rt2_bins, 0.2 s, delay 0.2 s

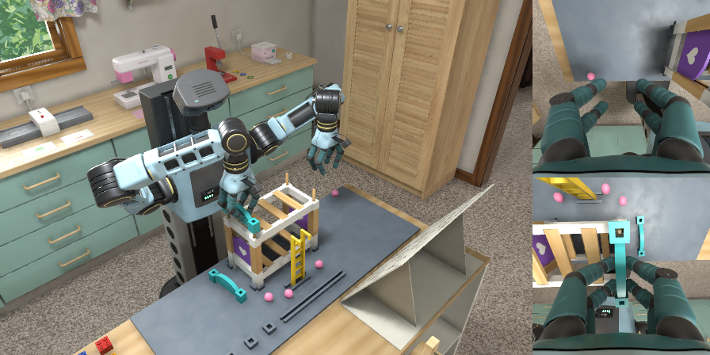R 383 -113 248, -1 -2 -100, -2 -100 2, 6, tips 19 -12 130, 19 10 131, -19 11 131, -19 -11 131. L 346 259 200, 0 0 -100, -3 -100 0, 38, tips 19 27 131, 19 -27 131, -19 -27 131, -19 27 131. Base. Camera 1069 -591 923, -63 53 -57, 66 75 -4

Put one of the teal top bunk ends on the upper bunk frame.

0 128 129 124 128 128 128 255 128 128 128 128 128 128 128 128 128 128 128 128 128 128 128 128 128 128 168 128 128 128 128 128 128 128 128 128 128 128 128 128 128 128
